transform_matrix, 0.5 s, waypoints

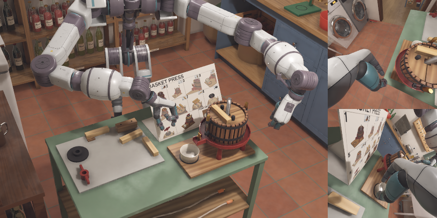R 664 65 165, 32 11 -94, -27 96 2, 21, tips 22 29 154, 22 87 155, 9 55 93. L 820 511 245, -53 -3 -85, -76 47 45, 3, tips 21 -41 153, 24 -76 155, 9 -54 93. Base. Camera 2112 -334 1449, -76 20 -62, 23 97 3
right matrix: -0.909 -0.269 0.320 0.664 -0.247 0.963 0.108 0.065 -0.337 0.019 -0.941 0.165; gripper: 0.021; thumb: 0.022 0.029 0.154; index: 0.022 0.087 0.155; middle: 0.009 0.055 0.093
left matrix: -0.384 -0.758 -0.526 0.820 -0.883 0.469 -0.032 0.511 0.271 0.453 -0.850 0.245; gripper: 0.003; thumb: 0.021 -0.041 0.153; index: 0.024 -0.076 0.155; middle: 0.009 -0.054 0.093
base: 0.000 0.000 0.000

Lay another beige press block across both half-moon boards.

right matrix: -0.913 -0.266 0.310 0.627 -0.251 0.964 0.088 -0.021 -0.322 0.002 -0.947 0.067
left matrix: -0.385 -0.758 -0.526 0.820 -0.882 0.469 -0.031 0.511 0.271 0.452 -0.850 0.246; gripper: 0.004; middle: 0.009 -0.055 0.092
